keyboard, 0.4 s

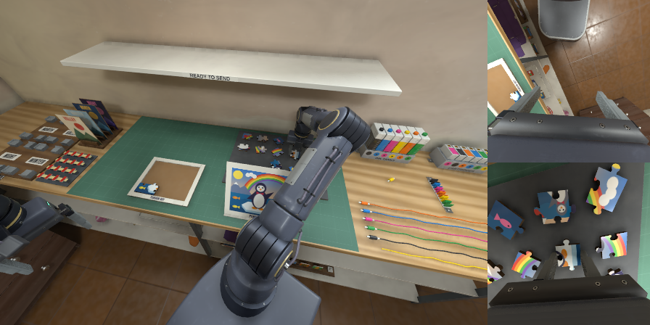R 259 650 626, 0 100 0, 94 -1 -34, 45. L -426 434 129, 0 100 0, -60 0 -80, 110. Base. Head -53 49. Camera 674, 0 75 66, 100 0 0

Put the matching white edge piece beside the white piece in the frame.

R> a1 r9 x10
